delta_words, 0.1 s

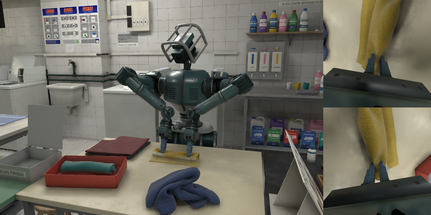R -2 549 1413, -14 90 -40, -29 -43 -86, 12. L 131 549 1364, -13 90 -41, 27 43 86, 13. Base. Camera 1397, 0 22 98, 100 2 0

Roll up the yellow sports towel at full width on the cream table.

R down 2 away 1 tipaway 0 close 6 L right 1 down 3 tipaway 0 close 6 B500500500
